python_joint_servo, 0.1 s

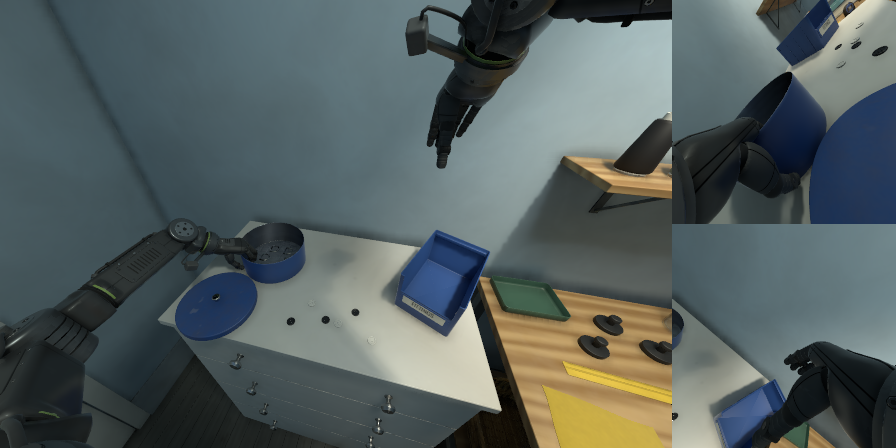R joints 153 19 -124 88 -62 68 -123, 513 -37 430, 0 0 -100, 100 0 0, 81, tips 13 -10 103, 18 89 104, 3 90 105, -11 90 102, -24 88 86. L joints 37 62 -34 72 109 -62 -67, 548 412 24, 14 -15 -98, -59 79 -20, 17, tips 13 -23 104, 18 -51 105, 3 -54 105, -11 -52 102, -23 -56 92. Torso joints 805. Camera 139 38 542, 78 18 -59, 23 -97 1
right.servo_j([2.677, 0.323, -2.158, 1.534, -1.079, 1.191, -2.151])
right.gripper.move(0.081)
right.move_thumb(0.013, -0.010, 0.103)
right.move_index(0.018, 0.089, 0.104)
right.move_middle(0.003, 0.090, 0.105)
right.move_ring(-0.011, 0.090, 0.102)
right.move_little(-0.024, 0.088, 0.086)
left.servo_j([0.640, 1.078, -0.590, 1.250, 1.902, -1.089, -1.164])
left.gripper.move(0.017)
left.move_thumb(0.013, -0.023, 0.104)
left.move_index(0.018, -0.051, 0.105)
left.move_middle(0.003, -0.054, 0.105)
left.move_ring(-0.011, -0.052, 0.102)
left.move_little(-0.023, -0.056, 0.092)
torso.move(0.805)

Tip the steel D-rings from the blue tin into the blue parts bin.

right.servo_j([2.676, 0.322, -2.158, 1.532, -1.079, 1.191, -2.151])
left.servo_j([0.639, 1.078, -0.590, 1.247, 1.903, -1.090, -1.165])
left.gripper.move(0.009)
left.move_thumb(0.013, -0.027, 0.104)
left.move_index(0.018, -0.046, 0.105)
left.move_middle(0.003, -0.050, 0.105)
left.move_ring(-0.011, -0.047, 0.102)
left.move_little(-0.023, -0.057, 0.092)
